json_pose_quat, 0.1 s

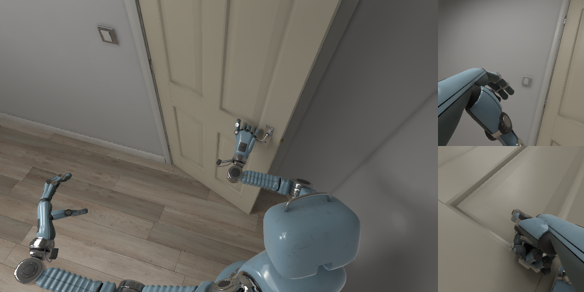R 639 -265 983, 52 -62 -58, 41 -42 81, 0, tips 56 137 64, 23 79 82, 6 75 66, -13 75 66, -31 82 83. L 594 488 1121, 26 -85 -46, -91 -6 -41, 108, tips 16 -23 126, 25 -155 127, 7 -155 127, -11 -156 122, -28 -156 103. Camera 66 258 1952, 47 -31 -83, -49 -87 4
{"right": {"position": [0.639, -0.265, 0.983], "rotation": [0.431, 0.830, 0.322, 0.149], "gripper": 0.000, "thumb": [0.056, 0.137, 0.064], "index": [0.023, 0.079, 0.082], "middle": [0.006, 0.075, 0.066], "ring": [-0.013, 0.075, 0.066], "little": [-0.031, 0.082, 0.083]}, "left": {"position": [0.594, 0.488, 1.121], "rotation": [0.203, 0.547, -0.656, 0.479], "gripper": 0.108, "thumb": [0.016, -0.023, 0.126], "index": [0.025, -0.155, 0.127], "middle": [0.007, -0.155, 0.127], "ring": [-0.011, -0.156, 0.122], "little": [-0.028, -0.156, 0.103]}}

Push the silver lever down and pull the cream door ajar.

{"right": {"position": [0.639, -0.265, 0.987], "rotation": [0.433, 0.830, 0.309, 0.166], "thumb": [0.056, 0.137, 0.065], "index": [0.023, 0.078, 0.080], "middle": [0.006, 0.075, 0.063], "ring": [-0.013, 0.075, 0.064], "little": [-0.031, 0.081, 0.083]}, "left": {"position": [0.595, 0.486, 1.121], "rotation": [0.203, 0.546, -0.657, 0.478]}}
